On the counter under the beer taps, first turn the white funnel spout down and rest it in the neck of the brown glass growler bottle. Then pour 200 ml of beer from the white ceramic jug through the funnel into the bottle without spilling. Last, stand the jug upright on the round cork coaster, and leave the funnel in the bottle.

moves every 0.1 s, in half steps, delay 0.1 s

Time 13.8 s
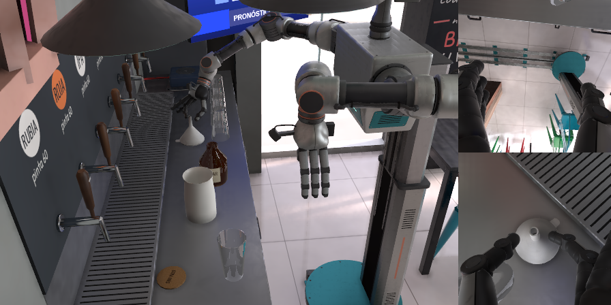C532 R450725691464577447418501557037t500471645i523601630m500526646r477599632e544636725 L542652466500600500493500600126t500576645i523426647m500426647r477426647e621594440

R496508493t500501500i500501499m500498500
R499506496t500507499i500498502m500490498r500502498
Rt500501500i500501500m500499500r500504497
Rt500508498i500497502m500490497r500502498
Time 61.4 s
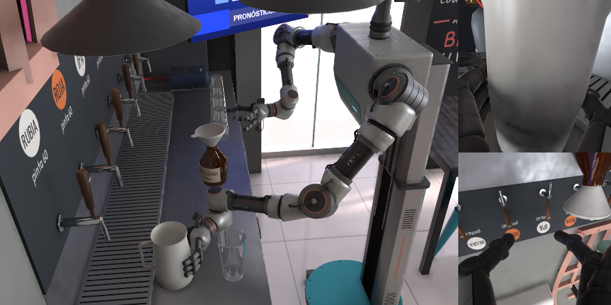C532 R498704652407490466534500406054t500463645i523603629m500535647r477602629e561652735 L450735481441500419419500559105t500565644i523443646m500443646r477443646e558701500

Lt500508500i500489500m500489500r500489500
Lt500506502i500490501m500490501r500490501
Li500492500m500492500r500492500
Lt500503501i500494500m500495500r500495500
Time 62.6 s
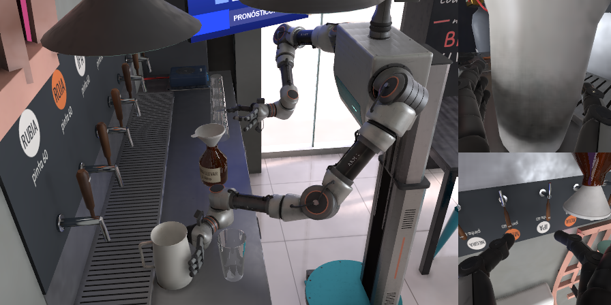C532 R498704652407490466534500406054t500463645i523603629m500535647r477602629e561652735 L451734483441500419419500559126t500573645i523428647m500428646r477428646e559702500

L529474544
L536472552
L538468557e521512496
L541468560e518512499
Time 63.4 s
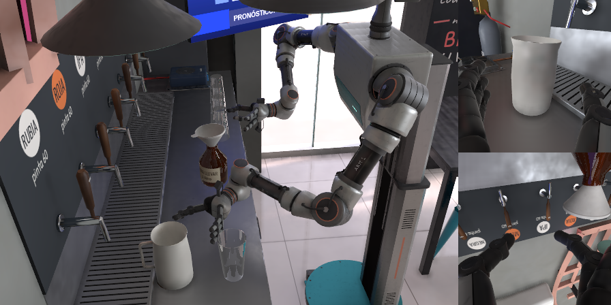C532 R498704652407490466534500406054t500463645i523603629m500535647r477602629e561652735 L467722504441500420420500559126t500573645i523428647m500428646r477428646e568708499

hold
L501500501
hold
hold
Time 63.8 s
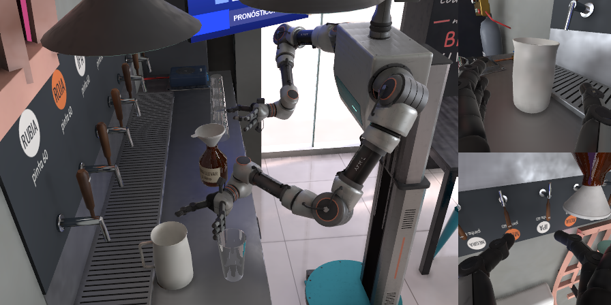C532 R498704652407490466534500406054t500463645i523603629m500535647r477602629e561652735 L468721506441500419419500559126t500573645i523428647m500428646r477428646e569708499

hold
hold
L497500500
hold
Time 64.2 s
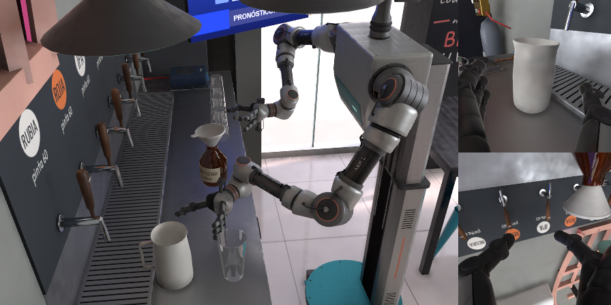C532 R498704652407490466534500406054t500463645i523603629m500535647r477602629e561652735 L468721506441500419419500559126t500573645i523428647m500428646r477428646e569709500

hold
hold
hold
hold
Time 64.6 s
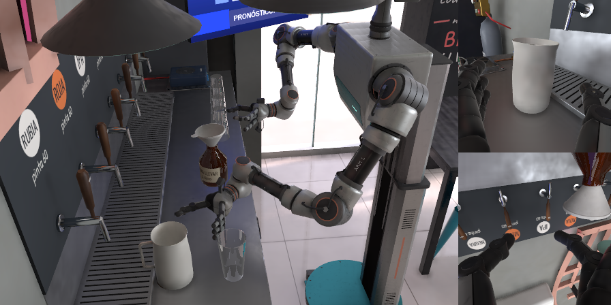C532 R498704652407490466534500406054t500463645i523603629m500535647r477602629e561652735 L468721506441500419419500559126t500573645i523428647m500428646r477428646e568708500

hold
hold
hold
hold
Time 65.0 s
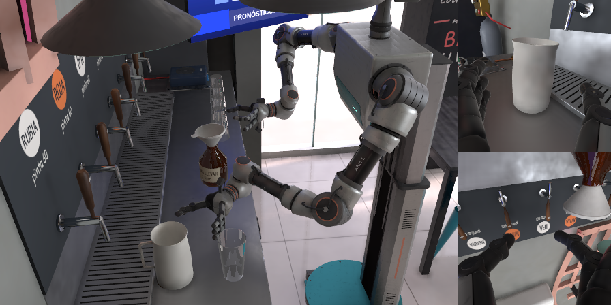C532 R498704652407490466534500406054t500463645i523603629m500535647r477602629e561652735 L468721506441500419419500559126t500573645i523428647m500428646r477428646e568708500

hold
hold
hold
hold
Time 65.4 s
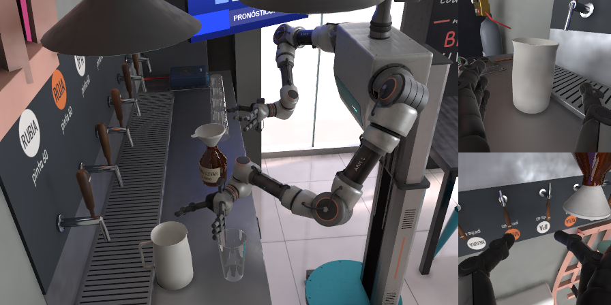C532 R498704652407490466534500406054t500463645i523603629m500535647r477602629e561652735 L468721506441500419419500559126t500573645i523428647m500428646r477428646e568708500

hold
hold
hold
hold
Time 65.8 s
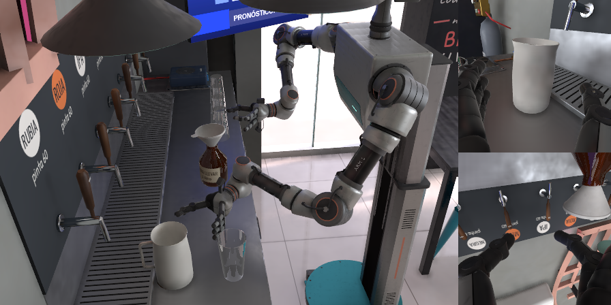C532 R498704652407490466534500406054t500463645i523603629m500535647r477602629e561652735 L468721506441500419419500559126t500573645i523428647m500428646r477428646e568708500

done
